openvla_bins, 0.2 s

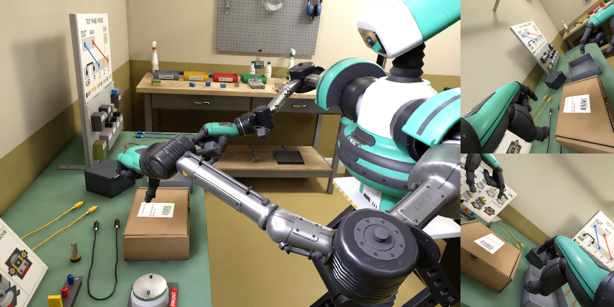R -90 6 1007, -56 79 25, -82 -47 -34, 42, tips 15 8 124, 15 85 125, 6 44 75, -10 40 66, -21 39 60. L -197 68 750, -30 71 64, 52 68 -51, 41, tips 15 -9 124, 15 -85 125, 6 -43 74, -10 -40 66, -21 -39 60. Base. Camera 570, 6 -92 -38

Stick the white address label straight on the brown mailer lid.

done
